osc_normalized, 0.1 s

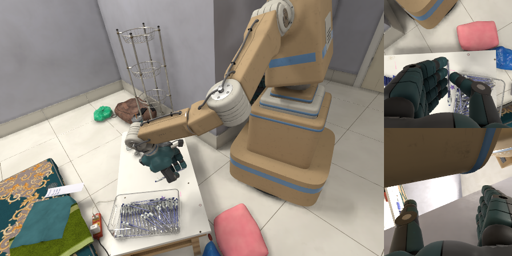R 255 -116 228, 19 83 52, 1 -53 85, 156, tips 0 -97 181, 43 93 184, 14 93 184, -14 93 184, -43 93 184. L 318 600 170, -16 -35 -92, -69 71 -14, 3, tips 0 17 179, 43 -12 183, 14 -12 183, -14 -12 183, -43 -12 183. Camera -122 1029 847, 48 -64 -60, -83 -54 -9

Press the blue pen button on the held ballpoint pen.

[0.000, 0.000, 0.000, 0.000, 0.000, 0.000, -1.00, 0.000, 0.000, 0.000, 0.000, 0.000, 0.000, 0.000, 0.000, 0.000, 0.000, 0.000, 0.000, 0.000, 0.000, 0.000, 0.017, 0.137, -0.040, 0.088, -0.050, -0.033, 1.00, 0.000, 0.000, 0.000, 0.000, 0.000, 0.000, 0.000, 0.000, 0.000, 0.000, 0.000, 0.000, 0.000, 0.000, 0.000]
